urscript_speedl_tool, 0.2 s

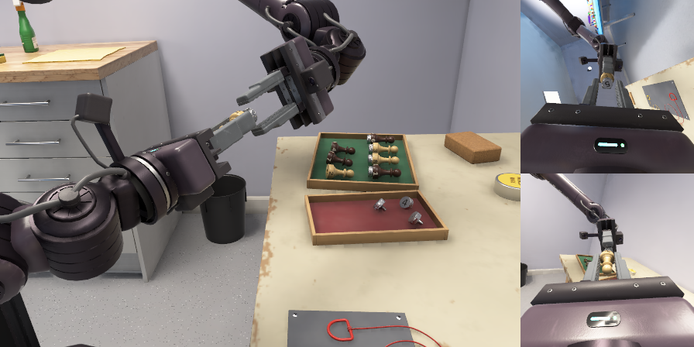R -38 157 465, 61 -16 78, 69 -37 -62, 26. L -13 150 493, -60 15 -78, 39 91 -12, 31. Camera 350, -2 43 90, 100 5 0

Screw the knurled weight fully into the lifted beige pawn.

speedl(in_tool([-0.001, -0.001, 0.002, 0.03, -0.01, -1.83]), a=5) # right
rq_move(255) # right
speedl(in_tool([-0.003, 0.003, -0.001, 0.03, 0.00, -2.02]), a=5) # left
rq_move(184) # left
